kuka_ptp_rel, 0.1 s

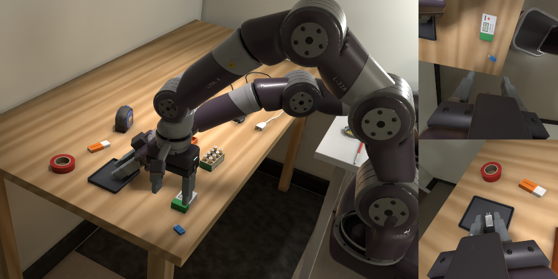R joints -33 87 -10 45 23 12 -26, 669 221 22, 57 46 -68, 63 -78 0, 27. L joints 17 21 19 96 3 44 -100, 441 297 127, -1 -4 -100, -99 -17 1, 62. Torso joints 655. Camera 16 866 731, 44 -71 -55, -81 -58 11

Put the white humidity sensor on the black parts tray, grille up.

R: PTP_REL {A1 0.01, A2 -0.10, A3 -0.02, A4 0.05, A5 -0.09, A6 0.06, A7 0.09}
R: GRIP(27.9)
